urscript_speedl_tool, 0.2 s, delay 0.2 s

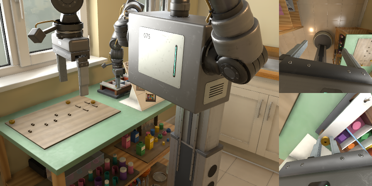R -125 610 1587, 1 100 0, -29 0 96, 27. L -164 241 633, 0 100 0, -62 0 79, 110. Base. Camera 693, 1 38 92, 100 -2 0

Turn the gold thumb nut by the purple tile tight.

speedl(in_tool([0.000, -0.002, 0.000, 0.00, -0.02, 2.06]), a=5) # right
rq_move(212) # right
speedl(in_tool([0.000, 0.000, 0.000, 0.00, 0.00, 0.00]), a=5) # left
rq_move(0) # left
set_base([0.000, 0.000, 0.00])
